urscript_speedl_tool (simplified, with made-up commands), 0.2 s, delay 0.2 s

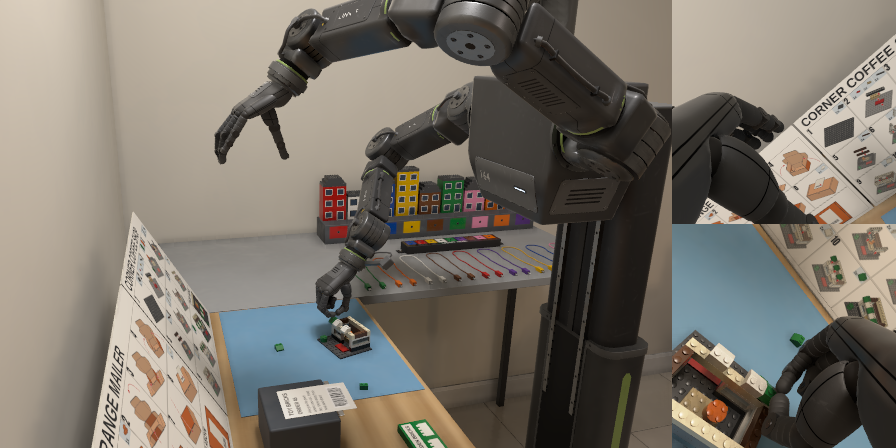R 3 557 1156, 0 100 0, -85 0 -52, 0, tips 14 30 90, 16 43 91, 5 36 62, -8 34 55, -18 33 50. L -129 163 920, 0 100 0, 96 0 27, 81, tips 13 10 103, 18 -89 104, 3 -90 105, -11 -90 102, -24 -88 86. Base. Camera 1412, 0 29 96, 100 -1 0

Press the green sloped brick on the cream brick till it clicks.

right: speedl(in_tool([0.000, -0.003, 0.013, 0.00, 0.00, 0.00]), a=5)
right: rq_move(254)
right: set_thumb([0.000, 0.012, 0.001])
right: set_index([0.000, 0.000, 0.000])
right: set_middle([0.000, 0.000, 0.000])
right: set_ring([0.000, 0.000, 0.000])
right: set_little([0.000, 0.000, 0.000])
left: speedl(in_tool([0.000, 0.000, 0.000, 0.00, 0.00, 0.00]), a=5)
left: rq_move(0)
left: set_thumb([0.000, 0.000, 0.000])
left: set_index([0.000, 0.000, 0.000])
left: set_middle([0.000, 0.000, 0.000])
left: set_ring([0.000, 0.000, 0.000])
left: set_little([0.000, 0.000, 0.000])
set_base([0.000, 0.000, 0.00])
